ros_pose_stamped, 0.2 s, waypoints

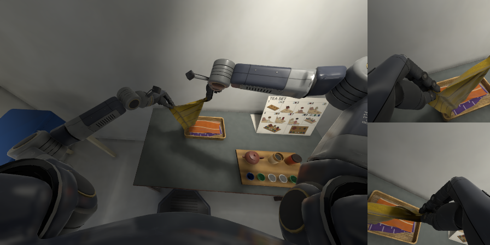R 553 -99 438, 0 0 -100, 99 -17 0, 0, tips 14 41 125, 23 49 125, 5 48 126, -10 43 56, -22 42 51. L 538 91 380, 0 -57 -82, -100 3 -2, 0, tips 13 -41 125, 26 -47 125, 4 -52 126, -10 -43 56, -22 -41 51. Base. Head 3 56. Camera 103 4 871, 56 3 -83, 5 -100 0
right_pose: {position: {x: 0.5526, y: -0.0986, z: 0.4383}, orientation: {x: 0.765, y: 0.644, z: 0.002, w: 0.001}}
right_gripper: {position: 0.0000}
right_thumb: {thumb_x: 0.0142, thumb_y: 0.0409, thumb_z: 0.1254}
right_index: {index_x: 0.0234, index_y: 0.0485, index_z: 0.1251}
right_middle: {middle_x: 0.0052, middle_y: 0.0481, middle_z: 0.1257}
right_ring: {ring_x: -0.0102, ring_y: 0.0432, ring_z: 0.0561}
right_little: {little_x: -0.0219, little_y: 0.0417, little_z: 0.0511}
left_pose: {position: {x: 0.5376, y: 0.0910, z: 0.3799}, orientation: {x: 0.661, y: -0.688, z: 0.216, w: 0.209}}
left_gripper: {position: 0.0000}
left_thumb: {thumb_x: 0.0127, thumb_y: -0.0413, thumb_z: 0.1246}
left_index: {index_x: 0.0261, index_y: -0.0472, index_z: 0.1247}
left_middle: {middle_x: 0.0043, middle_y: -0.0519, middle_z: 0.1261}
left_ring: {ring_x: -0.0104, ring_y: -0.0427, ring_z: 0.0560}
left_little: {little_x: -0.0216, little_y: -0.0414, little_z: 0.0510}
base: {forward: 0.0000, left: 0.0000, turn_left: 0.000}
head: {pan: 0.050, tilt: 0.976}

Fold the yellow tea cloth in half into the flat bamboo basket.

right_pose: {position: {x: 0.5513, y: -0.1041, z: 0.4373}, orientation: {x: 0.721, y: 0.693, z: 0.003, w: -0.001}}
right_thumb: {thumb_x: 0.0176, thumb_y: 0.0662, thumb_z: 0.1151}
right_index: {index_x: 0.0208, index_y: 0.0398, index_z: 0.1209}
right_middle: {middle_x: 0.0051, middle_y: 0.0371, middle_z: 0.1192}
right_ring: {ring_x: -0.0107, ring_y: 0.0427, ring_z: 0.0556}
right_little: {little_x: -0.0211, little_y: 0.0408, little_z: 0.0517}
left_pose: {position: {x: 0.5437, y: 0.0960, z: 0.3999}, orientation: {x: 0.653, y: -0.733, z: 0.137, w: 0.135}}
left_thumb: {thumb_x: 0.0174, thumb_y: -0.0646, thumb_z: 0.1150}
left_index: {index_x: 0.0208, index_y: -0.0376, index_z: 0.1206}
left_middle: {middle_x: 0.0049, middle_y: -0.0400, middle_z: 0.1192}
left_ring: {ring_x: -0.0107, ring_y: -0.0431, ring_z: 0.0558}
left_little: {little_x: -0.0211, little_y: -0.0413, little_z: 0.0510}
base: {forward: 0.0000, left: -0.0003, turn_left: 0.000}
head: {pan: 0.038, tilt: 0.977}
